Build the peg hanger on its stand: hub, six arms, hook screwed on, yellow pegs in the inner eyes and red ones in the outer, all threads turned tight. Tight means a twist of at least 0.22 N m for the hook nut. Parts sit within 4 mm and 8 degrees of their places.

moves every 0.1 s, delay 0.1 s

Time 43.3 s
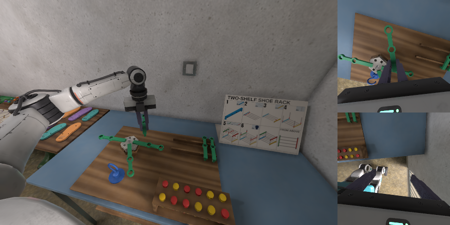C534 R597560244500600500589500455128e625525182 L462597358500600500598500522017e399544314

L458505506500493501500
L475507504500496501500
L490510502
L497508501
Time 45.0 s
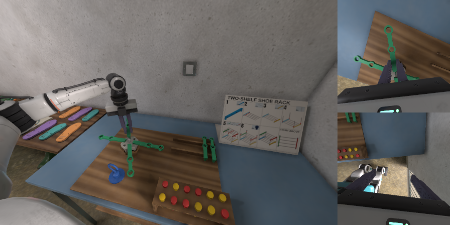C534 R597561244500600500589500455128e625525182 L446605360500600500596500530017e392545308

L500509500
L500509500
L500507500
L500504500
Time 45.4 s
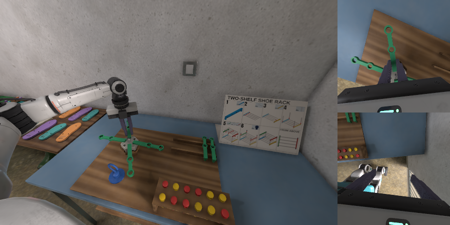C534 R597561244500600500589500455128e625525182 L446608360500600500596500530017e392545308

hold
L500501500
hold
L500501500500500500516
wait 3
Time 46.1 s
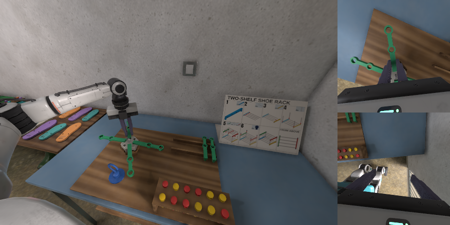C534 R597561244500600500589500455128e625525182 L446609360500600500596500530033e392546308

hold
hold
L500498500
L500489500
L502481500
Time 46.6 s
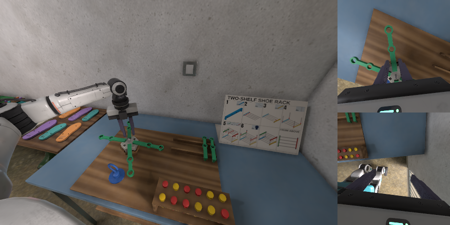C534 R597561244500600500589500455128e625525182 L446608360500600500596500530033e392545308

L510482498500501500500
L522488497500503500500
L541495495500506500500
L556501492500508500500e533500523
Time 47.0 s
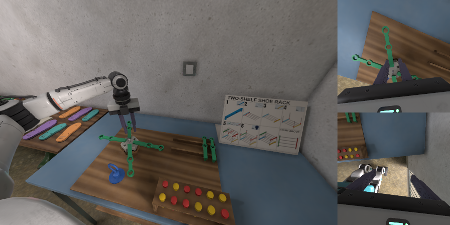C534 R597561244500600500589500455128e625525182 L453601359500600500596500526033e398545313

L564505490500509500500
L566507490500510500500
L566509490500510500500
L566509490500509500500
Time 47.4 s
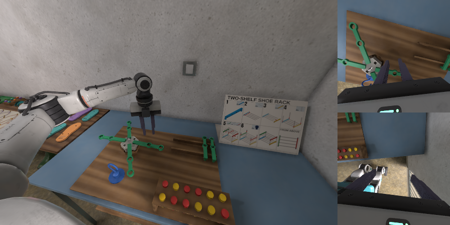C534 R597561244500600500589500455128e625525182 L481604355499600500599501512033e418546323

L566509490500509499500
L566510490500510499500e557501509
L566511490500510499500
L566511491500509499500
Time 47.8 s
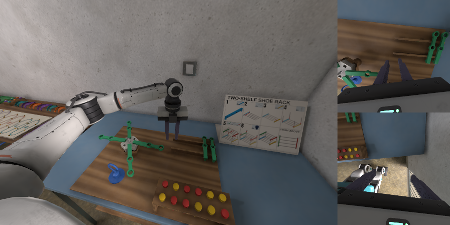C534 R597561244500600500589500455128e625525182 L510608350499600499600501498033e444548327

L565513491501509499500
L564514490501510499500
L556516492501509499500
L544518494500507499500
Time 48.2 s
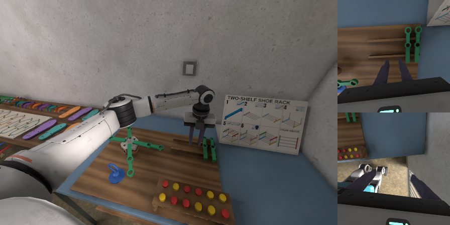C534 R597561244500600500589500455128e625525182 L538614345499600499599501483033e471550321

L525521497
L509523500501501499500
L501525502e499510498
L499524501e498509499
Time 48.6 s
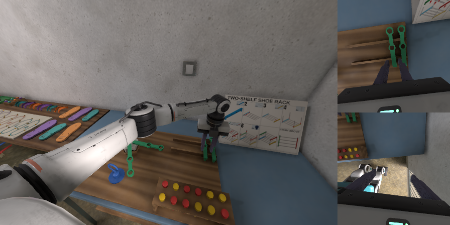C534 R597561244500600500589500455128e625525182 L548623344499600499598501479033e478554317

L500515500e498506499
hold
hold
hold
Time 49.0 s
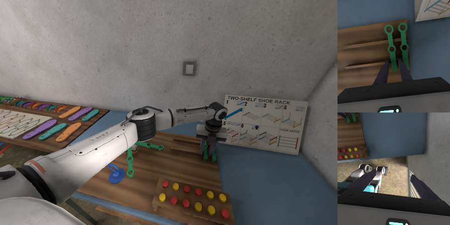C534 R597561244500600500589500455128e625525182 L548629344500600500598500479033e478555317

hold
L500500501500500500467
hold
hold
hold
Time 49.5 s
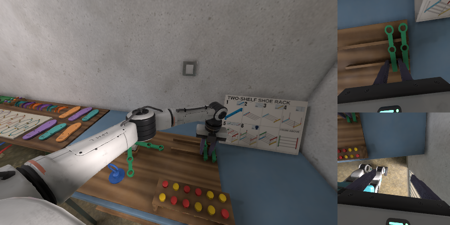C534 R597561244500600500589500455128e625525182 L548629344500600500598500479017e478555317

hold
hold
L500497500
L500485500
L499470500500501500500
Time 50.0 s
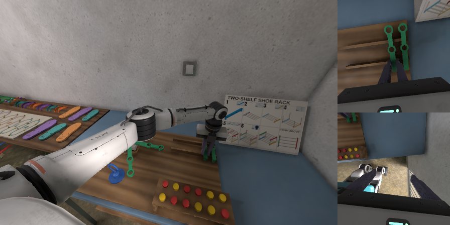C534 R597561244500600500589500455128e625525182 L548626344500600500598500479017e478554317

L493456501500504500500
L484448502500506500500
L468452504499508501500e467478514
L452462507499510501500e452482516
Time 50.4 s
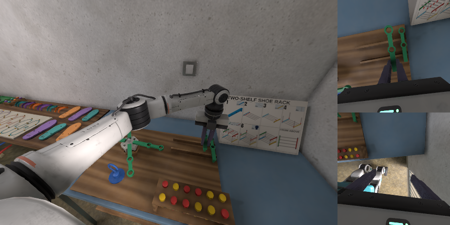C534 R597561244500600500589500455128e625525182 L540606346500600500595500470017e469546322

L440474508499510500500e442489516
L434484509499510501500
L431492509499510501500
L431495509499511501500
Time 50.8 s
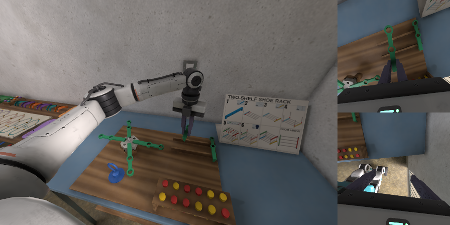C534 R597560244500600500589500455128e625525182 L513596350501600500590500456017e442541327

L430500509499511501500
L431501510499510501500e441498488
L431502509500510501500
L433502509500510501500
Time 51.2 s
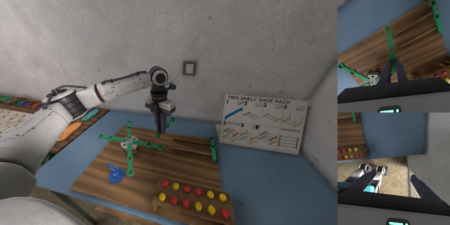C534 R597561244500600500589500455128e625525182 L482596354500600500581500442017e415543322

L438504508499509501500
L448505507499508501500
L467508505500505501500
L485510502500503500500
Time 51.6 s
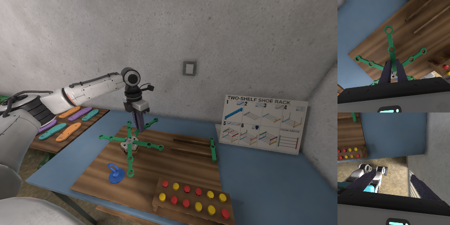C534 R597560244500600500589500455128e625525182 L460599357500600499574500433017e400544314

L495509501
L499506501
L500503500
hold
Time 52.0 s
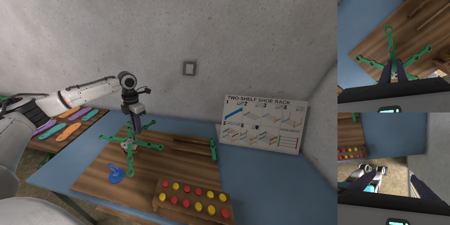C534 R597560244500600500589500455128e625525182 L459602357500600499573499432017e399544313

L500501500
hold
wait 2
L501500499
L501501499501499500500
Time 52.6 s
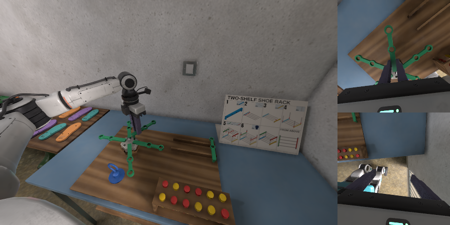C534 R597561244500600500589500455128e625525182 L459602357500600499573499432017e399545313

L501503500
L500504500
L500505500
L500506500
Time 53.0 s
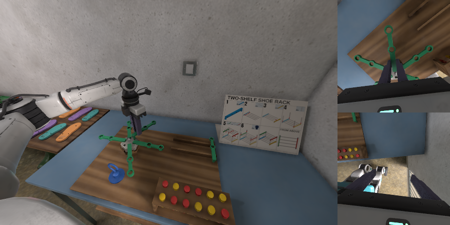C534 R597561244500600500589500455128e625525182 L459603357500600500574500433017e399545313

L500508500
L500510500
L500509500
L500507500499500500500
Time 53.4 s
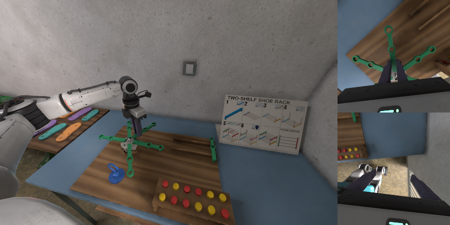C534 R597561244500600500589500455128e625525182 L459607357500600500574500433017e398546313

L500504500
hold
hold
L500501500500500500516
hold
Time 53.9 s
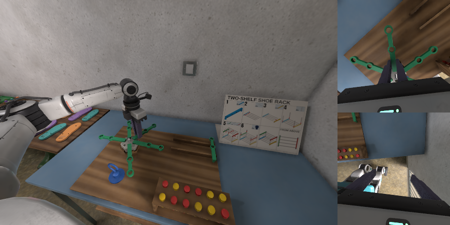C534 R597561244500600500589500455128e625525182 L459608357500600499574500433017e399546313

hold
hold
L500494500
L500484500
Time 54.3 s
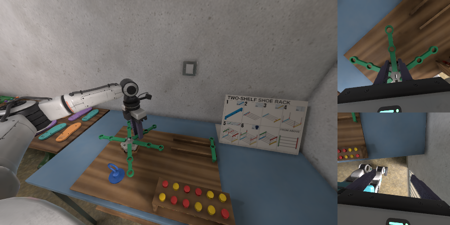C534 R597561244500600500589500455128e625525182 L459609357500600499574500433033e399546313

L505480499501499500500
L515485498500498500500
L530493496500496500500e520495513
L548498494500493500500
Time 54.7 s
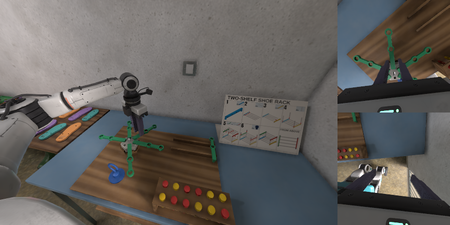C534 R597560244500600500589500455128e625525182 L464602356500600500576500434033e403544316

L559502491500491500500
L564506490500490500500
L565508491500490500500
L565509491500491500500
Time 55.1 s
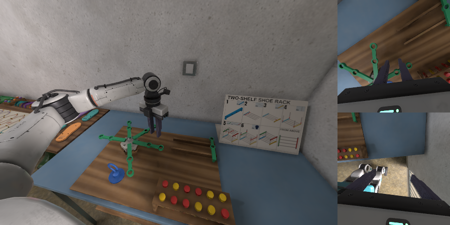C534 R597560244500600500589500455128e625525182 L490603352499600500584500445033e425546325

L565509490500491499500e555502508
L565510490500490499500e556501503
L565510491501490499500
L565512491501491499500
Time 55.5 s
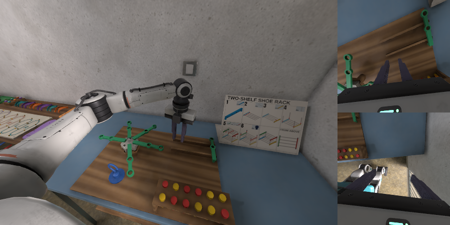C534 R597561244500600500589500455128e625525182 L518608348499600499591500459033e451548326

L564512491501491499500
L564514491500490499500
L559515492500491499500
L548517494501493499500
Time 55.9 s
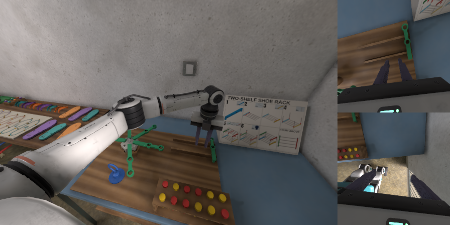C534 R597561244500600500589500455128e625525182 L546613343499600498596500472033e480549317

L532519497501495499500
L515522500
L504524502
L500525502
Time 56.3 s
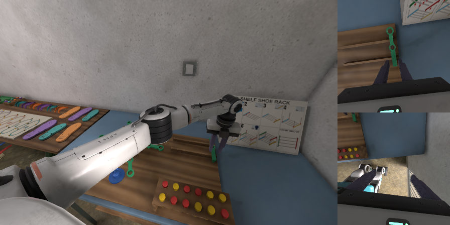C534 R597561244500600500589500455128e625525182 L558623342500600499598500478033e491552309

L500520501501500500500
L500509500
hold
hold
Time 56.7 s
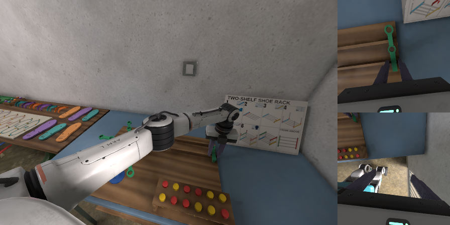C534 R597561244500600500589500455128e625525182 L558629342499600500598501478033e492555308

hold
L500500500500500500467
hold
hold
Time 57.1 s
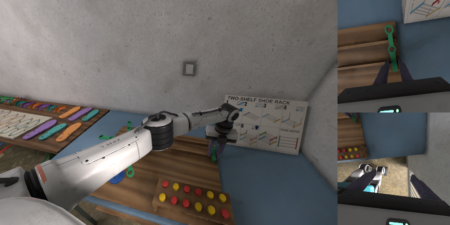C534 R597561244500600500589500455128e625525182 L558629342499600500598501478030e492555308

hold
hold
hold
L501493500
L501480501
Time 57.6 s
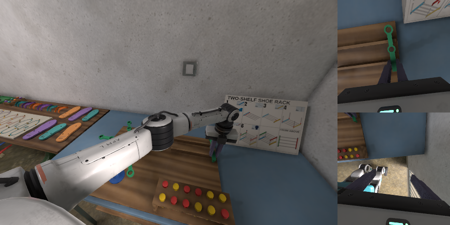C534 R597561244500600500589500455128e625525182 L558629342499600500598501478017e492554308

L498463500500509500500e490479510
L493449499500524500500
L482444500499537500500
L468448499499545500500
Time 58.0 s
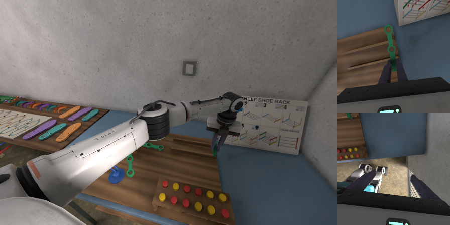C534 R597561244500600500589500455128e625525182 L556610342500600500589500455017e485544314

L455458498499549500500
L445469498499550500500e443489524
L439479497499551501500e439494519
L436486497500551501500e438498513
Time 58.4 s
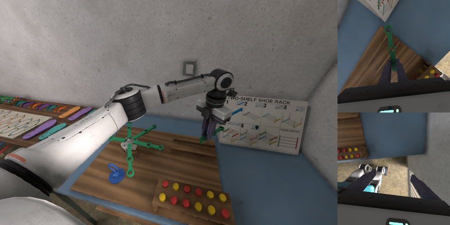C534 R597561244500600500589500455128e625525182 L535594341501600500536500407017e460540325

L434493497500551501500e436501507
L434497497499551501500
L434499497499551501500
L434500497499550501500
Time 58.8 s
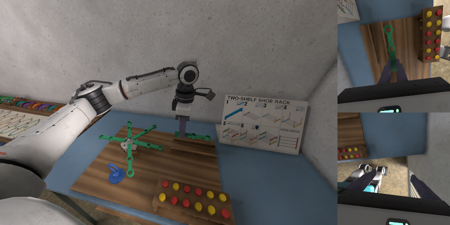C534 R597561244500600500589500455128e625525182 L507590340501600500460501408017e431541326

L434501497499550501500
L434501497500551501500
L434501497500551501500e443499474
L435500497500551501500e446497469
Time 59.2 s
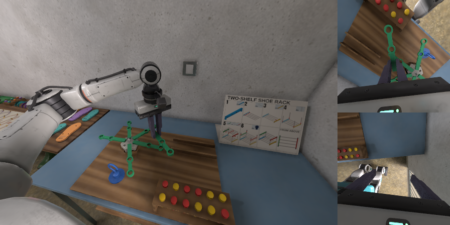C534 R597561244500600500589500455128e625525182 L478590339500600500407501462017e405542317

L436501497499551501500e451499464
L436503497499550501500e454499461
L444509498500546501500
L459518498500538501500
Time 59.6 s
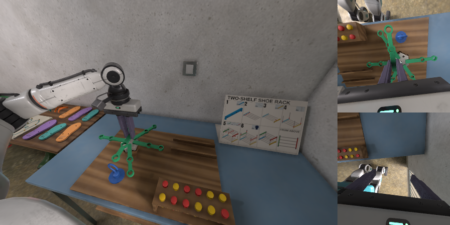C534 R597561244500600500589500455128e625525182 L450591338500600500407500536017e384541301

L475522499500528501500
L489521500500517500500
L498515500500508500500
L500509500500503500500
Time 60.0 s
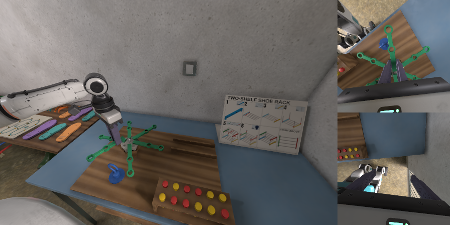C534 R597561244500600500589500455128e625525182 L441600337500600500426500567017e380542295

L501504500
L500502500
L500501500
hold
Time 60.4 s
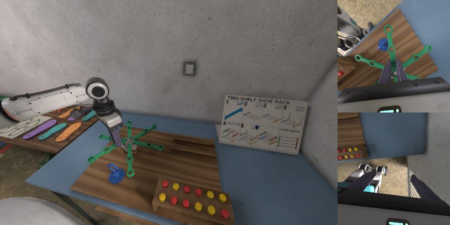C534 R597561244500600500589500455128e625525182 L441602337500600500427500568017e379542295

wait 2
L501501500
L501503500
L500505500
L500505500
